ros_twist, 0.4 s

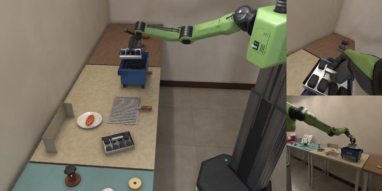R 491 -712 242, 25 -12 -96, -40 -92 2, 7, tips 16 36 124, 24 57 125, 7 58 125, -10 43 55. Base. Camera 1030 752 945, -32 -75 -57, -92 40 -1

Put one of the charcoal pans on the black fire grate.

twist: {linear: {x: -0.129, y: -0.098, z: 0.024}, angular: {x: 0.00, y: 0.07, z: -0.36}}
gripper: {position: 0.000}
thumb: {thumb_x: 0.000, thumb_y: 0.000, thumb_z: 0.000}
index: {index_x: 0.000, index_y: 0.000, index_z: 0.000}
middle: {middle_x: 0.000, middle_y: 0.000, middle_z: 0.000}
ring: {ring_x: 0.000, ring_y: 0.000, ring_z: 0.000}
cmd_vel: {linear: {x: 0.000, y: 0.000}, angular: {z: 0.000}}
